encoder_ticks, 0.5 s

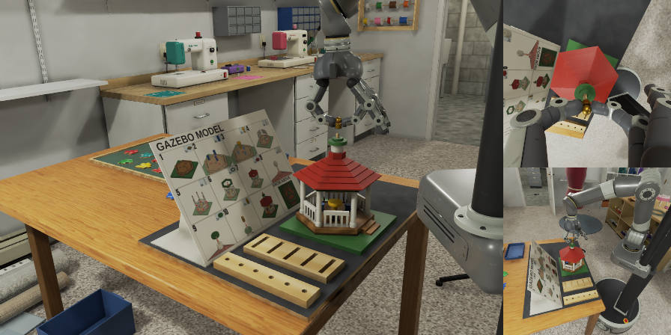R joints -94 28 -72 111 6 77 99, 438 260 275, -2 -5 -100, -36 -93 5, 11, tips 0 -19 157, 30 105 171, 0 15 160, -30 105 171. Torso joints 697. Base. Camera -574 468 527, 94 1 -33, -1 -100 -4
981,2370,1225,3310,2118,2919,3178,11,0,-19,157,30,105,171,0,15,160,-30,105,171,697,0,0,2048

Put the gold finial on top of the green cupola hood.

1000,2389,1246,3326,2153,2886,3173,0,0,-17,157,30,105,171,0,12,158,-30,105,171,697,0,0,2048
